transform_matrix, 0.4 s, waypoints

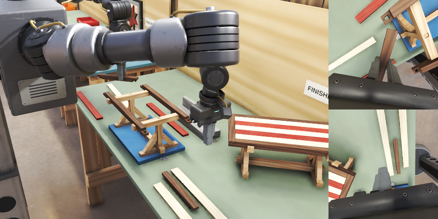R 444 -389 203, 0 0 -100, -100 -3 0, 0. L 436 235 187, -1 0 -100, -74 -67 1, 19. Base. Camera -66 -1016 714, 44 77 -46, 87 -49 1
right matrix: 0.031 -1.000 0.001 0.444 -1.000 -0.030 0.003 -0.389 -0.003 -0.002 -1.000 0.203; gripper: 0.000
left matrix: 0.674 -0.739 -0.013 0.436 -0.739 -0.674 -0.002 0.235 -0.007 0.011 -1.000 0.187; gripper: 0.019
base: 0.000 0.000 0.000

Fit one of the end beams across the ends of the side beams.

right matrix: 0.030 -1.000 0.002 0.444 -1.000 -0.030 0.003 -0.389 -0.003 -0.002 -1.000 0.203
left matrix: 0.905 -0.425 -0.020 0.441 -0.425 -0.905 -0.001 0.207 -0.018 0.009 -1.000 0.200; gripper: 0.000
